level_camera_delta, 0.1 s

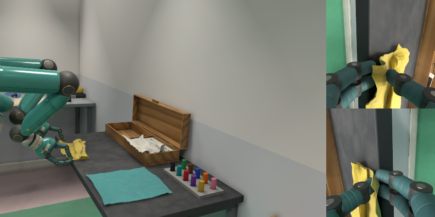R -390 500 1245, 71 58 40, -51 82 -28, 0, tips 0 -11 145, 12 2 147, -12 2 146. L -482 482 1421, 71 59 38, 51 -81 29, 11, tips 0 14 145, 12 -14 146, -12 -14 146. Base. Camera 508, 1 19 98, 100 -6 0

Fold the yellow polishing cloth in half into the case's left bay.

R500500500t500505498i500496498m500496498 L500500500500500500504t500503501i500498501m500498501
